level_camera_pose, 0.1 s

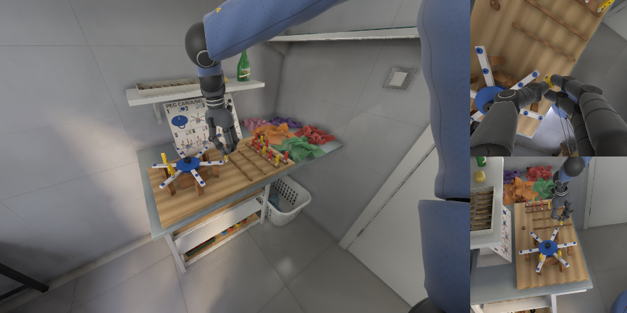R -42 338 524, 11 99 3, 83 -8 -55, 0, tips 0 -10 175, 15 12 179, -15 2 174. Base. Head -10 35. Camera 516, 0 58 82, 100 0 0
R489585381511599503583492445000t500500500i500500500m500500500 B500500500 E500500

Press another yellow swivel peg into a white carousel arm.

R477585374511599503592491463000t500515492i500481492m500495497 E501500
